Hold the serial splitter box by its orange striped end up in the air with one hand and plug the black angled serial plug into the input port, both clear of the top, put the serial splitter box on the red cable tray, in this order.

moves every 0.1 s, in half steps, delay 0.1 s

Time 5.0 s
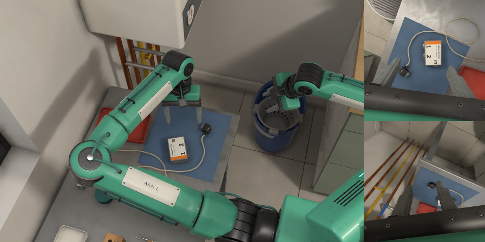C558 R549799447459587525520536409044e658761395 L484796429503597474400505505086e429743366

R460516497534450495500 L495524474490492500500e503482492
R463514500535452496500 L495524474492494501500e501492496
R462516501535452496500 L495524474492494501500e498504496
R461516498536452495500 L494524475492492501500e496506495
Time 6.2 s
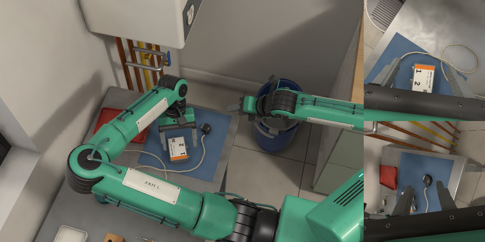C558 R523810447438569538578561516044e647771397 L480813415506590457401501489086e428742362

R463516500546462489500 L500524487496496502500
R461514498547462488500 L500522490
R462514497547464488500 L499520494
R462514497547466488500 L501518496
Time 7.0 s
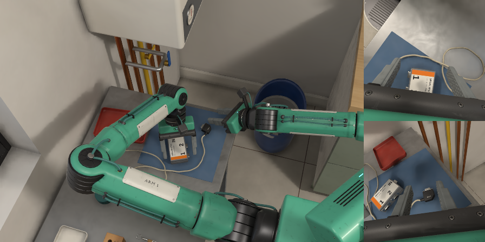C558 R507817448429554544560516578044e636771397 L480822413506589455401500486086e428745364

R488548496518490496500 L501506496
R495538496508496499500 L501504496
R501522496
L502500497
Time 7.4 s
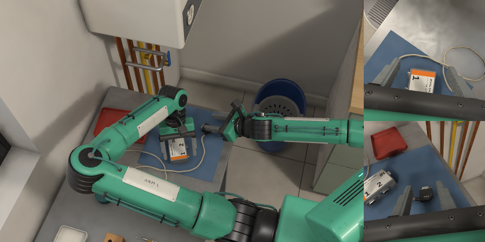C558 R504827448426550546553500585044e632778397 L479824413506589455401500486086e428745364

R502500497
hold
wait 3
R504496495 L501494496
L502494494
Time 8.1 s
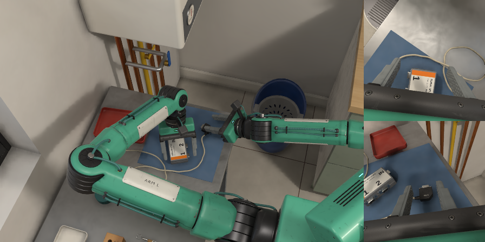C558 R504828448427550546553500585044e632779396 L480824413506589455401500486086e428746364

hold
R501496496
hold
R500500497 L500500497500500500491
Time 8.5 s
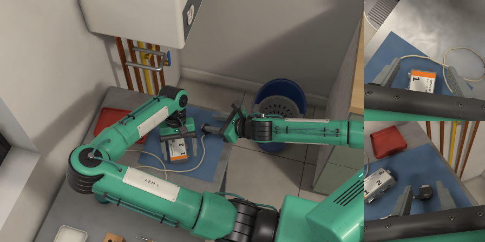C558 R504827448427550546553500585044e633779396 L480824413506589455401500486086e428745364

R493510502 L498512499
R485520506 L496528499500498500500
R478532509 L496542499
R477538510 L496546499500498500500
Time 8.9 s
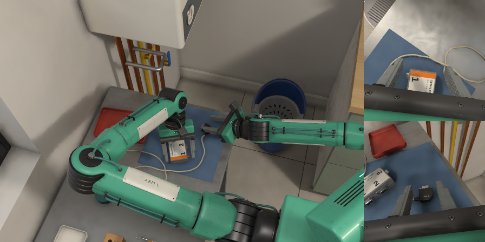C558 R502831449426550546553500585044e630780396 L479828413506589455401500486077e427747364

R482534507e468536493 L498542496
R489524504e484544491 L500536497
R497512500 L502530497
L501524498
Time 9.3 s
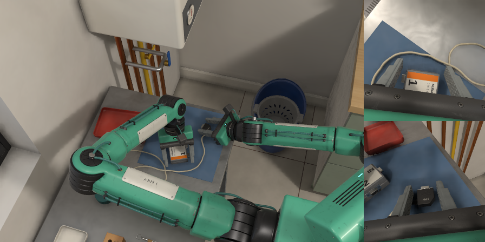C558 R498837451427550546553500585044e625787395 L478836413507589454401500485077e427752366

L501512498
hold
hold
R502496497500500500460 L501496496500500500460
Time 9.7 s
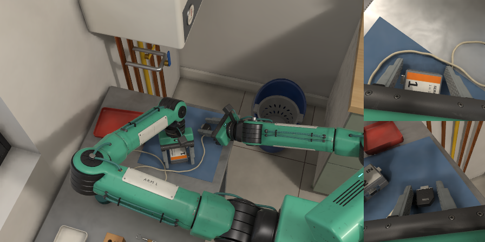C558 R498838451427550546553500585044e625788395 L478840413507589455401500485077e426755367

R502498497500500500460 L501498496500500500460
R501498496500500500464 L501498498500500500460
L501498498500500500490
L501498498500500500490
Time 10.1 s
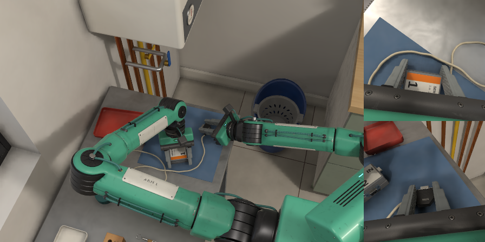C558 R498838451427550546553500585030e625788395 L478840413507589454401500485060e426755367

L500498497500500500490
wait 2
L502498497
hold
R502498497
hold
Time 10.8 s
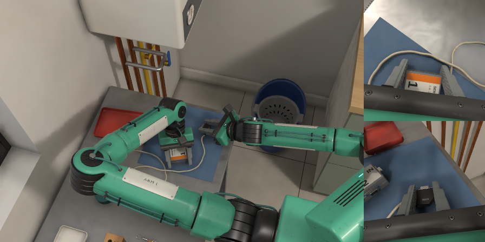C558 R498838451427550546553500585030e625788395 L478840413507589455401500485060e426755367

hold
R502490497 L501482498
R502480497 L501464498
R502468497 L500436500503504500500
R504458495 L499420502506512499500
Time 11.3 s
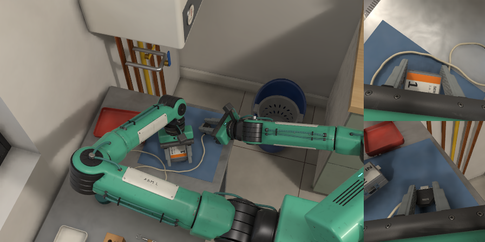C558 R498835451427550546553500585030e625787395 L478835413507589454401500485060e427753366

R510448490500498500500 L498424509511528496500
R516444482500496500500 L495444516513544492500
R526446475500494500500 L493466522515552494500
R536450465500492500500 L493482522516554495500
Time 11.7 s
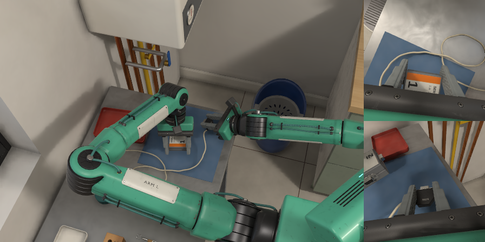C558 R500825449426550544551500586030e628779396 L477821416500592461401504509060e427746363

R547460458500490500500e559468504 L493488522515556496500
R552468451500488500500e562474501 L493488522512558497500e500514507
R553474450500486500500 L495488524510558500500
R553474450500486500500 L495488524510556500500
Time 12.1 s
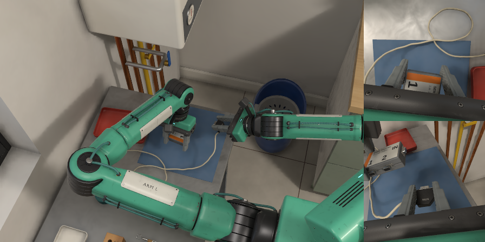C558 R510817441423550539545500589030e641773397 L476819422489596472413504549060e427748363

R554476448500486500500 L493490522509556502500
R551476448499488502500 L493486522508556503500
R550476450497488500500e553466490 L494486521505556506500
R545476454500488500500e544458488 L494488521504556508500
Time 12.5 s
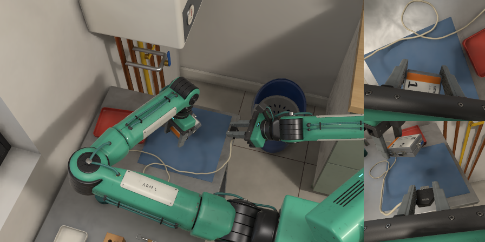C558 R521812431419550532537500593030e654766396 L474817427479597485441500580060e427750365

R516480469500490500500e513456492 L493488522503556510500
R485486484500492500500e480468500 L493486522503556510500e504500508
R467492498 L492486524502556511500e506490509
R465496506 L493486522499556514500
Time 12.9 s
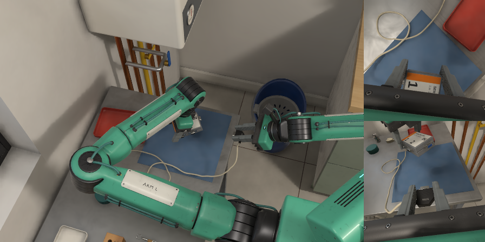C558 R522808426417550526530500595030e658759394 L473815432468595498478495597060e427751366

R466498509 L496486522498556516500
R467498508 L499484522496554515500
R468498509 L510486513496546515500
R470498507 L525488504498536513500
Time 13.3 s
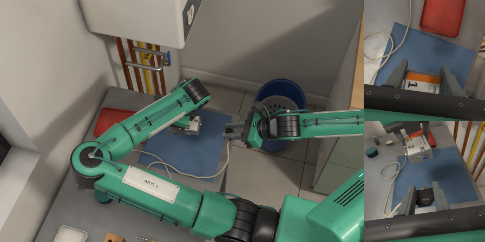C558 R514809428417550526530500595030e650757395 L472812438459591510519498598060e428748368

R476498505 L534494495500518507500
R486496502 L532496491499506502500
R493496500 L519496492
L508496493
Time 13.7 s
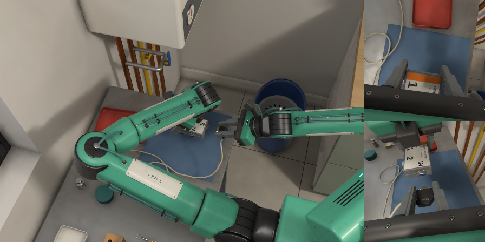C558 R510808430417550526530500595030e644756396 L478812437456589514531500595060e431743372

hold
hold
R494496498
R486494499500502500500
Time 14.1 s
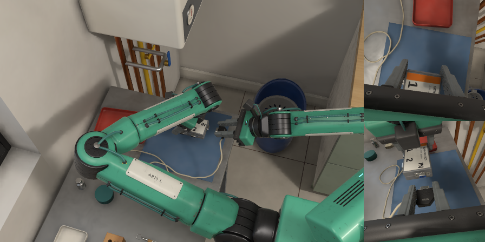C558 R509808430417550526530500595030e644756396 L478812437457589514530500595060e431743372

R480494500500504500500
R479494502
R483496502500502500500
R489496502
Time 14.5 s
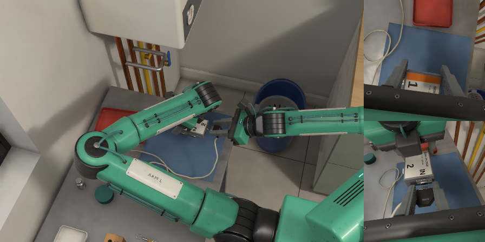C558 R505808430418550527532500595030e640756396 L478812437457589514530500595060e431743372

R490498500 L502498497
R492498501
R490496500 L502498497
R487496500
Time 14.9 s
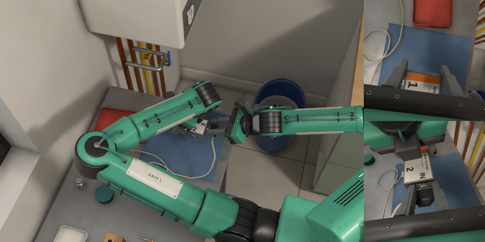C558 R503808431418551528532501595030e637756396 L478812437456589514530500595060e432743372

R484496501
R484496501
R482496501
R482496501
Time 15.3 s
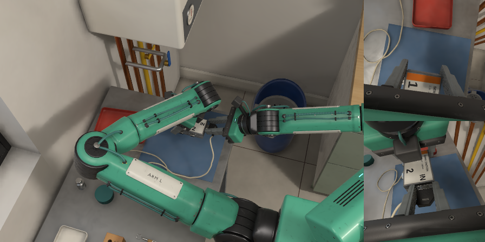C558 R501808432419551528532500595030e635755395 L477812438456589514530500595060e431743372

hold
hold
hold
R495494496
R504496495
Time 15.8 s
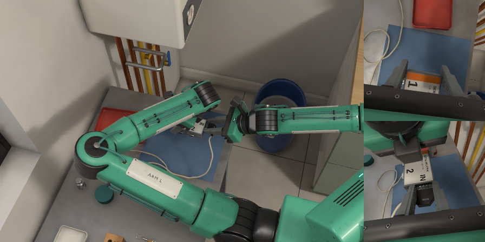C558 R501808432419552528532500595030e634754395 L477812438456589514530500596060e431743372

R510496493
R513498492
hold
hold
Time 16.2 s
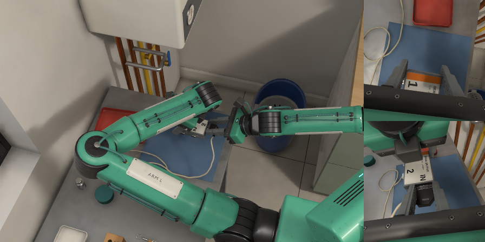C558 R503808431418550528532500595030e637756396 L479812437457589514530500595060e432743372

R505498496
hold
R502498497
hold
hold
hold
R502498497
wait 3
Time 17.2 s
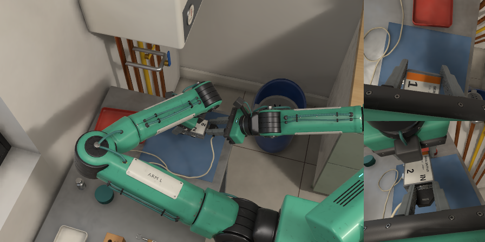C558 R502808431418550528532501595030e636756396 L478812437457589514530500595060e432743372

R502498497500500500514
hold
hold
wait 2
R509490492
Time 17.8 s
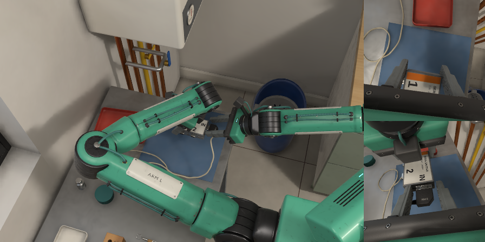C558 R502808432418550528532501595044e636756396 L478812437456589514530500595060e432743372

R521480488
R536466485
R547452480
R554446478 L493498500
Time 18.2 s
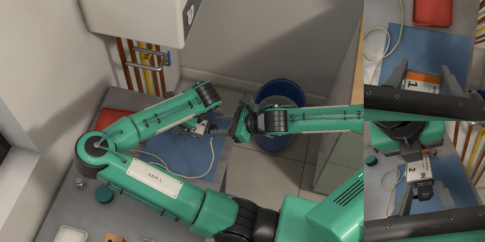C558 R506804430418550528532501595044e641753395 L478812437457589514530500595060e432743372

R556450475 L478498503
R547460478 L456502512500498500500
R534472485 L434504518
R519484492 L416506525500496500500
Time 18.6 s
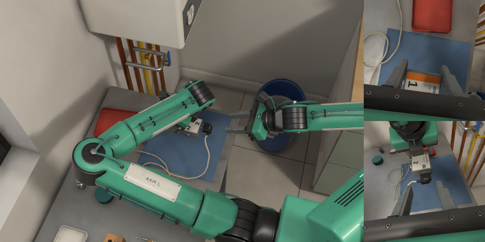C558 R517794426418550528532500595044e652745392 L473812439457589514530500595060e429746369

R508492493 L405508526500496500500
L398508529500496500500
L398506529500496500500
L396506529500496500500
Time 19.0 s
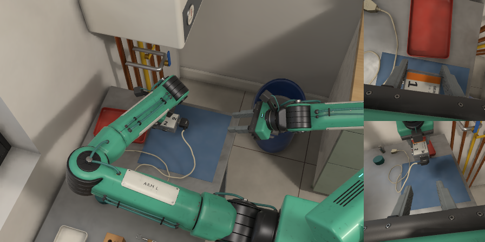C558 R520792425418550528532500595044e655743391 L451815446457589512527500596060e427745362

L398506529502496501500
L398508529502496501500
L398508529500496500500
L400518530500496500500
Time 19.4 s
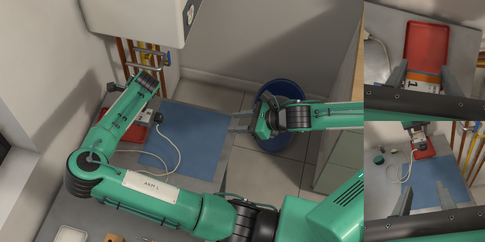C558 R520792426418550528532501595044e655743391 L429817453457589511524500597060e427743360

L407532527
L430548520502498501500
L463562510
L489558502
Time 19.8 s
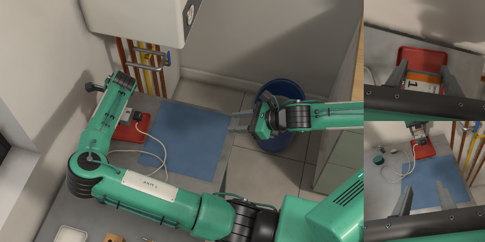C558 R520792426418550528532500595044e655743391 L412826458457590510522500598060e426749363

L500542497
L502524497500500500500
hold
L502498497
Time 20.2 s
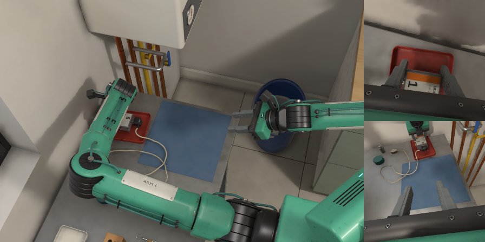C558 R520792426418550528532501595044e655743391 L411834458456589510521500598060e426755365

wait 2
L502498497
L505504496
L506506495
L506506495
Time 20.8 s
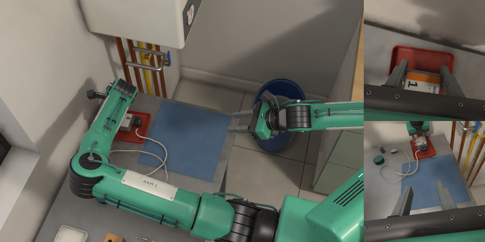C558 R520792426418550528532501595044e655743391 L411835458456589510521500598060e426755365

L505506494
L505508494
L504508495
L502508497
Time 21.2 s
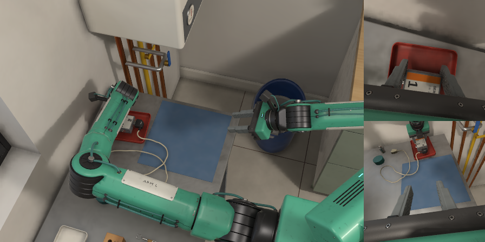C558 R520792426418550528532501595044e655743391 L412837458456589510521500598060e426755365

L501508498
L501506498
L502496497
hold
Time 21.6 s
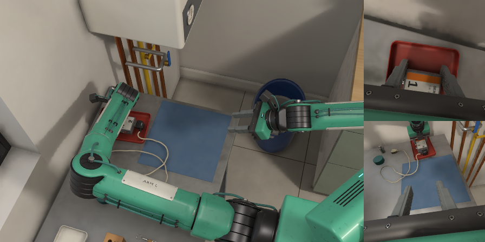C558 R520792426418550528532500595044e655743391 L412839458456589510521500598060e426757366

hold
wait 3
L500496497500500500515
hold
hold
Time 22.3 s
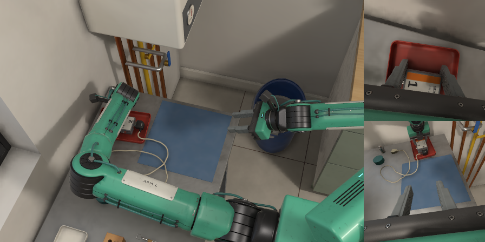C558 R520792426418550528532501595044e655743391 L412839458456589510521500598060e426757365

L502498497
hold
L502490497
L505478496
L508462496
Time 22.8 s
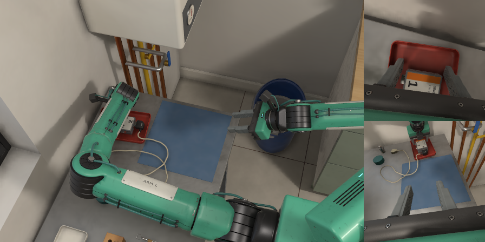C558 R520792426418550528532501595044e655743391 L412838458456589510521500598075e426756365

L509448494
L511432496
L514420495
L512424494
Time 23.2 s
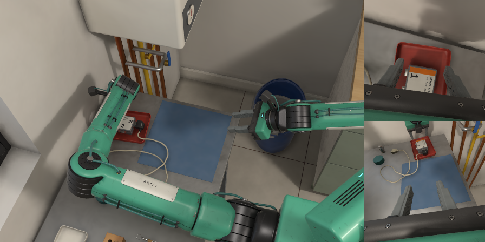C558 R520792426418550528532501595044e655743391 L414829457456589510521500598075e426751363

L511432496500498500500
L509450494
L508464496
L505478496
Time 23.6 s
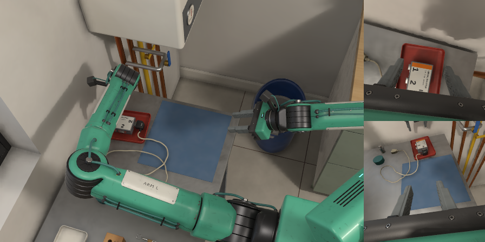C558 R520792426418550528532501595044e655743391 L416814457456589509521500598075e427746361

hold
hold
hold
hold
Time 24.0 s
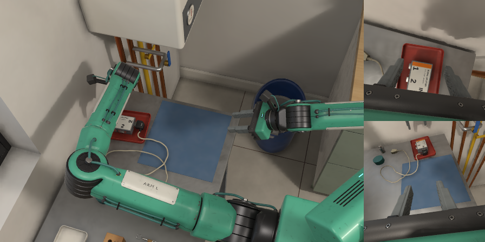C558 R520792426418550528532501595044e655743391 L417813457456589509521500598075e427745361

hold
hold
hold
hold
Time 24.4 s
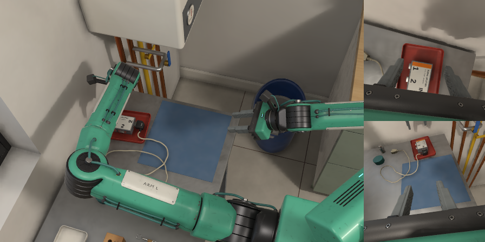C558 R520792426418550528532501595044e655743391 L417813457456589509521500598075e427745361

hold
hold
hold
hold
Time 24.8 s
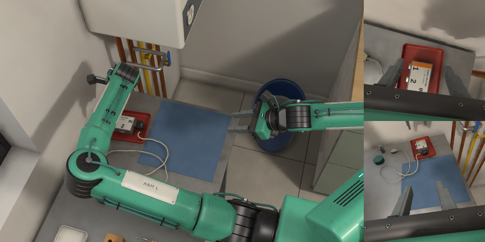C558 R520792426418550528532501595044e655743391 L417813457456589509521500598075e427745361

done
